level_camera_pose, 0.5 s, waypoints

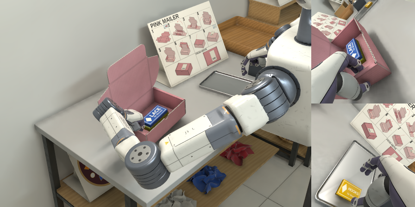R 411 866 1569, 0 100 0, -83 0 56, 63, tips 15 8 124, 24 86 125, 6 86 126, -10 41 66, -21 39 59. L -77 928 1225, 3 98 17, -59 16 -79, 5, tips 17 -36 123, 22 -55 123, 6 -56 123, -11 -44 56, -22 -42 51. Base. Camera 967, 0 54 84, 100 0 0
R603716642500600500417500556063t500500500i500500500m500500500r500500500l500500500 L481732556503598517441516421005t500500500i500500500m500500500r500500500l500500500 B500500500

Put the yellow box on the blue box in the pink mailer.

R604722643500600500417500555063m500501500 L481735556505599516441516421000t501484494i500504499m500503499r500501502l501501501 B500499500
